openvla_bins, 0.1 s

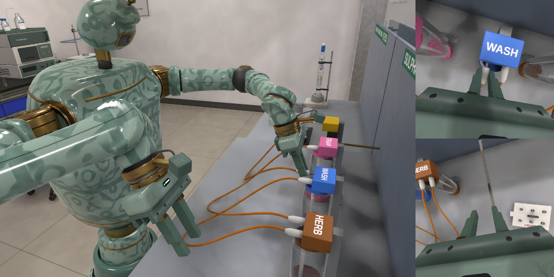R -34 166 474, 46 86 21, -40 41 -82, 32. L 270 89 817, 39 89 25, -39 40 -83, 15. Base. Camera 643, -5 -91 -42

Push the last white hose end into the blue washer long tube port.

128 128 128 128 128 128 74 132 128 126 128 128 128 0 128 128 128
